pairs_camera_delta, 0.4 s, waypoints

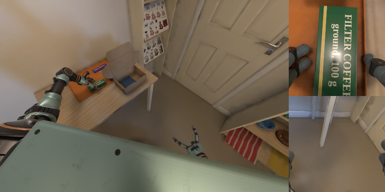R 269 257 648, -20 -45 87, 87 -50 -6, 126, tips 0 -75 146, 12 74 147, -12 74 147. L -421 -98 830, 37 17 91, 67 63 -39, 82, tips 0 50 146, 12 -49 147, -12 -49 146. Base. Head 12 58. Camera 685, 0 -53 -85

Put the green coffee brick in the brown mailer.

R: position x=+0 y=+0 z=+0 rotation rx=+0.1 ry=+0.0 rz=+0.0 | L: position x=+2 y=+2 z=+6 rotation rx=+0.0 ry=-0.2 rz=+0.0 grip=-1 thumb thumb_x=+0 thumb_y=-2 thumb_z=+0 index index_x=+0 index_y=+2 index_z=+0 middle middle_x=+0 middle_y=+2 middle_z=+0 | base forward=+0 left=+0 turn_left=+0.0
